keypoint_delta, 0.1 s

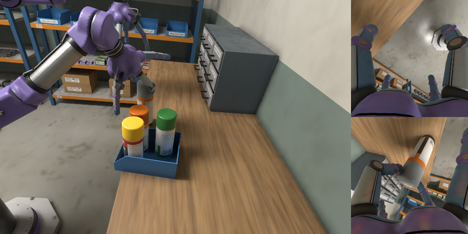R -85 343 671, 43 81 41, -69 0 73, 60, tips 0 -39 178, 143 0 160, 0 41 178, -143 0 160. L -215 276 914, 0 100 0, 6 0 -100, 195, tips 0 110 179, 110 0 179, 0 -110 179, -110 0 179. Camera 1387, 6 58 81, 100 -10 0

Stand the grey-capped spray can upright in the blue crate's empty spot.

R499492500489500512511500489t500520492i492500506m500473487r508500506 L500500500
